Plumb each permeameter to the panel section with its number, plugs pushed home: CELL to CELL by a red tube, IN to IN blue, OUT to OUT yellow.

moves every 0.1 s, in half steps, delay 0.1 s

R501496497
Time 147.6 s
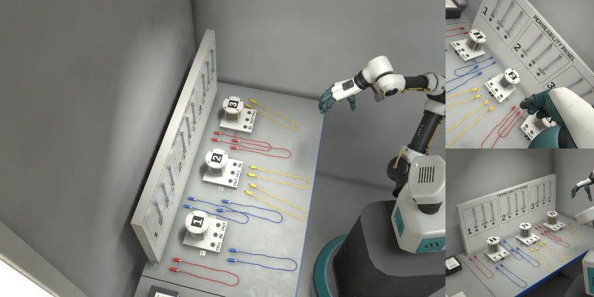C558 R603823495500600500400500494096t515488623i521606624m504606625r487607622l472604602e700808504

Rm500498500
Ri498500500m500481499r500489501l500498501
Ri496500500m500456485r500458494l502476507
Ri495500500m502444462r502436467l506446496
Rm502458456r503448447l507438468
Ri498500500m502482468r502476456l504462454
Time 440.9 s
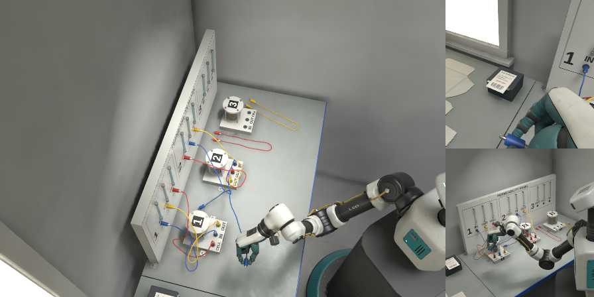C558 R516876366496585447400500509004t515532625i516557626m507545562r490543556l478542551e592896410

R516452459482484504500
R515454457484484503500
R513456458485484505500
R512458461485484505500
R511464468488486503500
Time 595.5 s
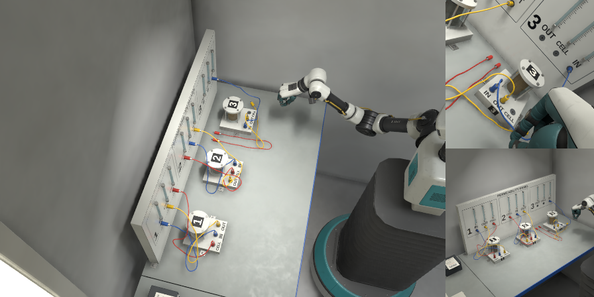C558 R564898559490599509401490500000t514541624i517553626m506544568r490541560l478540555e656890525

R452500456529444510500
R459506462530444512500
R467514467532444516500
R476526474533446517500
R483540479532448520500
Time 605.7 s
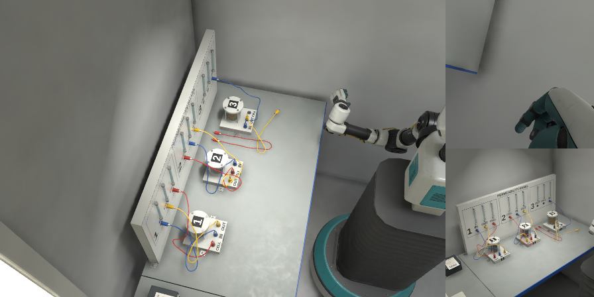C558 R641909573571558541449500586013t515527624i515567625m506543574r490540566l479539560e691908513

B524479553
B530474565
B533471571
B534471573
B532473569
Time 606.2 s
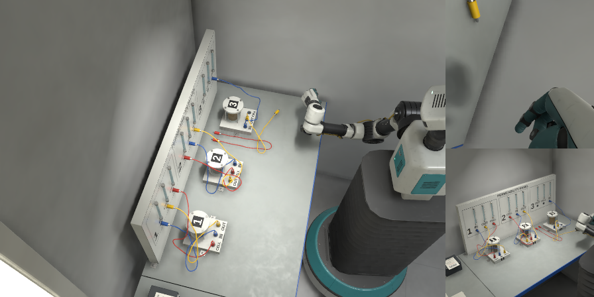C558 R602910575561558555433500574013t515527624i515567625m506543574r490540566l479539560e666908525

B528477561
B521482547
B514488531
B506494514
hold
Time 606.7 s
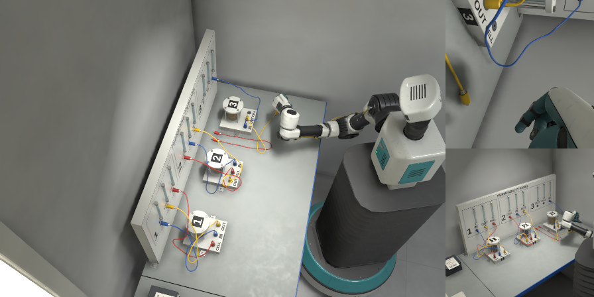C558 R569910569550557565421500561013t515527624i515567625m506543574r490540566l479539560e639908531

hold
hold
hold
hold
hold
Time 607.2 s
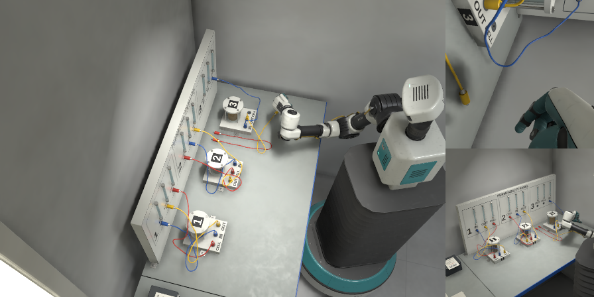C558 R570910569550557565421500561013t515527624i515567625m506543574r490540566l479539560e638908532

hold
hold
R486500502
R469510508
R449538514
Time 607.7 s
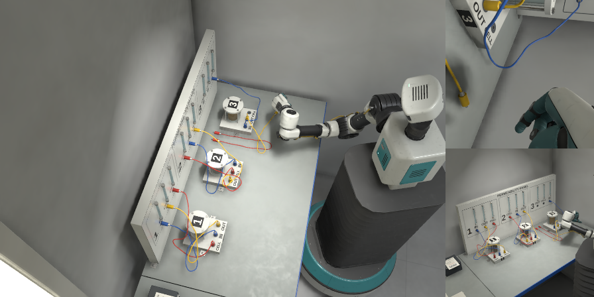C558 R569910570550557565421500561013t515527624i515567625m506543574r490540566l479539560e637908532

R442564513
R453570509
R469558506501500502500
R487532502
hold
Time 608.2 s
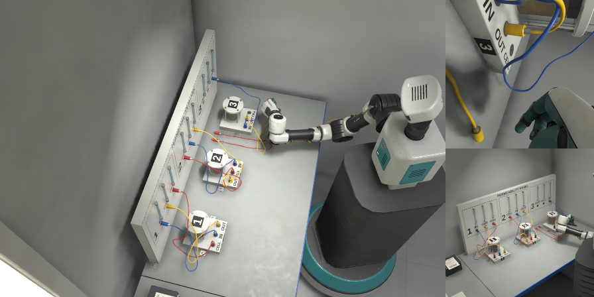C558 R558924573551557564421500562013t515527624i515567625m506543574r490540566l479539560e631908528

hold
hold
R505504502
R508514507
R513530514
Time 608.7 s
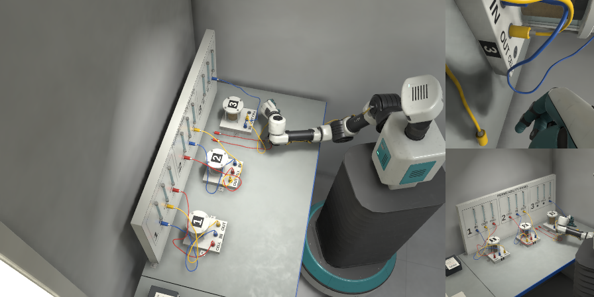C558 R558925573550557565421500562013t515527624i515567625m506543574r490540566l479539560e631908527

R517538516
R516542515500502500500
R512540512
R507534505
R503526501
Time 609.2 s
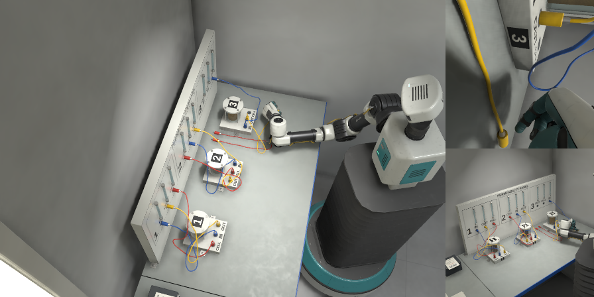C558 R561935577551557564422500562013t515527624i515567625m506543574r490540566l479539560e634908529

R501518497
R499510498
R502504499
hold
R502498499
hold
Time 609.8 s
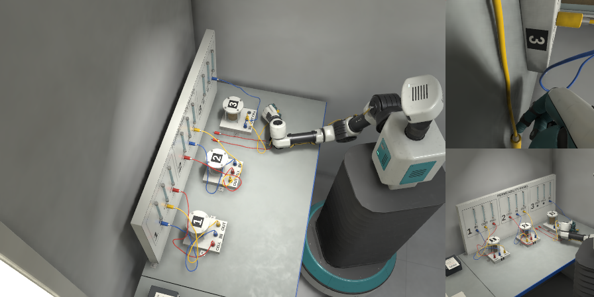C558 R561939577551557564422500562013t514527624i515566625m506543574r490540566l479539560e635908528

hold
Rt501506500i500496500
hold
Ri501495500
Rt501505500i501494500
Rt501505500i501494500
Rt501505500i501493500
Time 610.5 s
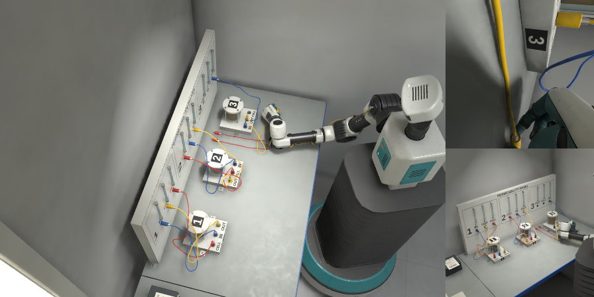C558 R561939577551557564422500562005t514533625i515563626m506543574r490540566l479539560e635908528

Rt500505500i501492500
Rt501510497i502488496m500500499r500500499l500500499
Rt502520492i504478491m500500497r500500497l500500497
Rt504529486i506471485
Rt504528487m500500497r500500497
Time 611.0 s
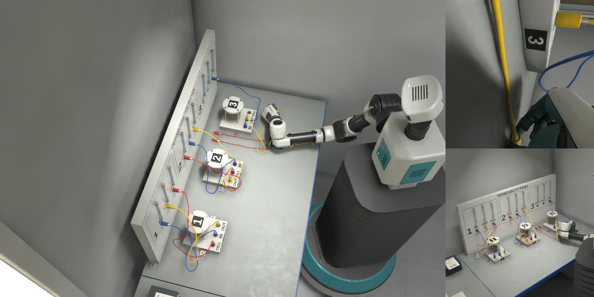C558 R561939577551557564422499562001t515536625i515560626m506543572r490540564l479540558e635908528

Rt504528487i506470486m500500497r500500497l501501498
Rm500500497l501501498
Rm500500497r500500497l501501498
Rm500500497r500500497l500500498
hold
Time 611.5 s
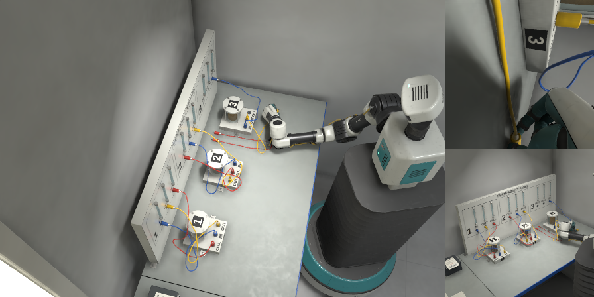C558 R561939577551557564422499562000t515537624i515560626m506544568r490540560l479541555e635908528

Rm500500497r500501497l500500498
R502498499
R502490499m500500497l500501498
R502478499
R498456496500496500500t503524490i505473488m500501498r500501499
R493432495500492500500t502516495i504480493l500501499
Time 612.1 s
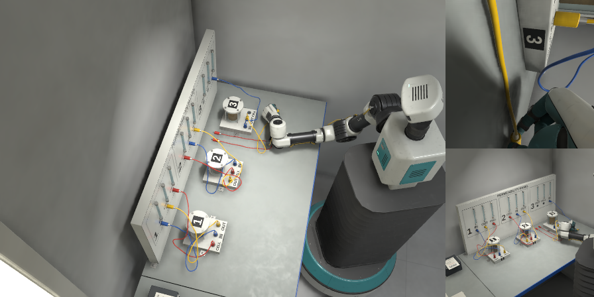C558 R561938577551557564422500562000t515537624i515560626m506544564r490541557l478541552e635908528

R480408490501482497500t502512496i503484495r499501499
R469392486502472495500t502513496r499502499
R456380483504460494500
R450378480503454492500
R443378479505448491500
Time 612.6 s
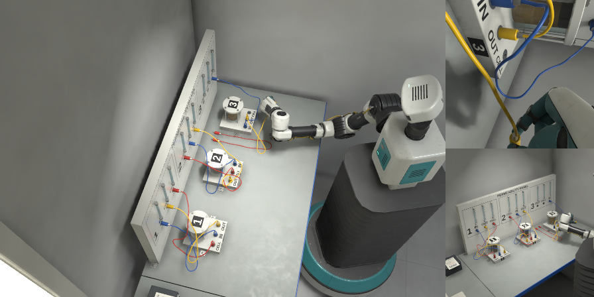C558 R555917575540556573412502547002t515536625i517560626m506545563r490543555l478542551e633907532

R440382476505444491500
R438390477505442491500t503518494i502482493
R435398476504440489500t503521493i502479492
R435412476504438489500t504523491i503477490
R433424477504438489500t504526489i505474489
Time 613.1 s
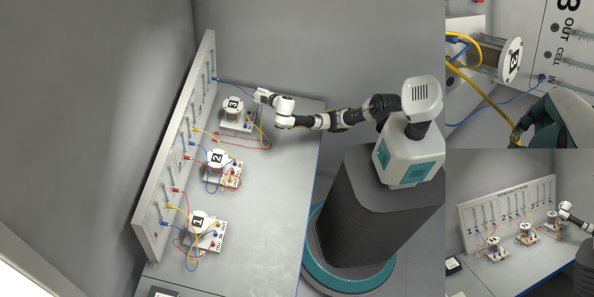C558 R539890570508551586400508504001t515536625i516560626m506545563r490543555l478542551e625902537

R434438478504438489500t505528488i506472487
R434450478503436492500t504529487i505471486
R434468478503436492500
R434484478502438490500
R433498481502438490500
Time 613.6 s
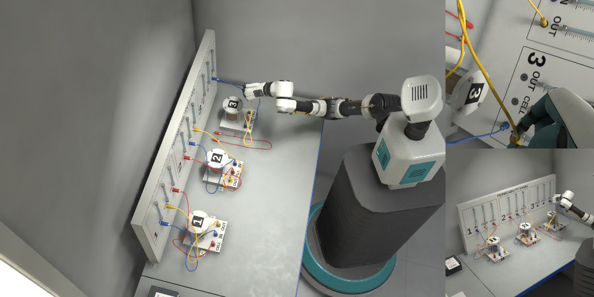C558 R521877565468549581413517455001t515536625i516560626m506545563r490543555l478542551e619892549

R433512481502438490500
R434526483502438490500
R435536485502442490500
R440544487503446492500
R443552487503450492500
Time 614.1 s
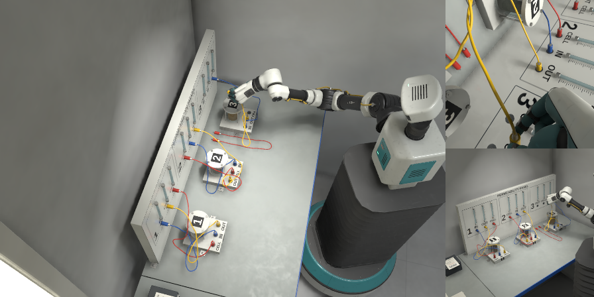C558 R503880560437552558447525419001t515537624i516560626m506545563r490543555l478542551e614884554

R448556489503456492500
R448552494502464495500
R450540497501474497500
R451524504502484499500
R462508505
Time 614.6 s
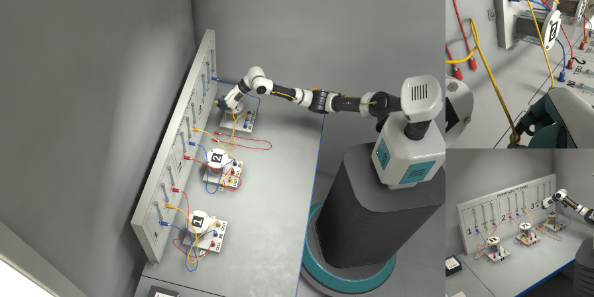C558 R489893558424555535477528407001t515537624i516560626m506545563r490543555l478542551e603881548

R475500503
R489496501t505525489i504474488
R497494499500500500500t504517494i502482493
Rt504514496i502485495
Rt503514495
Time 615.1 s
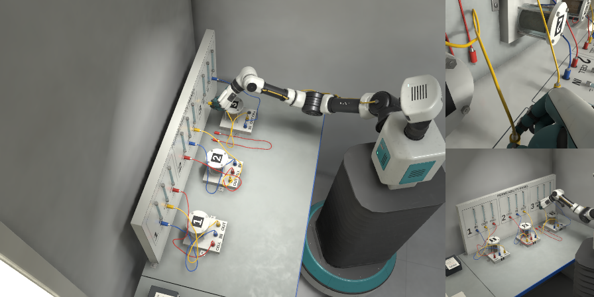C558 R483895558423555533480529406001t516536625i516560626m506545563r490543555l478542551e596877543

Rt501515495
R499496498500502500500i502485495
R490494498501506502500
R486492498501508502500
R488492499
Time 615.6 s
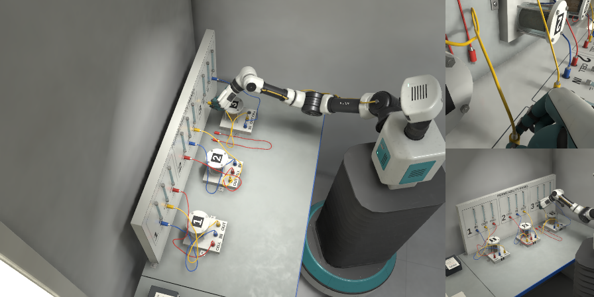C558 R482895559424555534479529407002t517536625i516560626m506545563r490543555l478542551e595877542

R494494501
R496496502
R498496501
R497496499
Rt501516495i503483494
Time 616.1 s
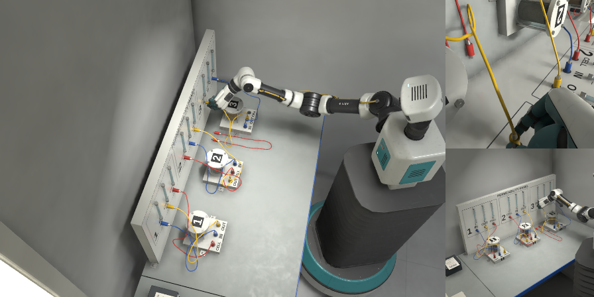C558 R480894559424554536477529407001t516536625i516560626m506545563r490543555l478542551e593876540

R496494502t501518493i503480492
R496494502t501521492i503478491
R496494502t502524490i504475489
R495494503t502527489i505473488
R493494503t502529487i506471486
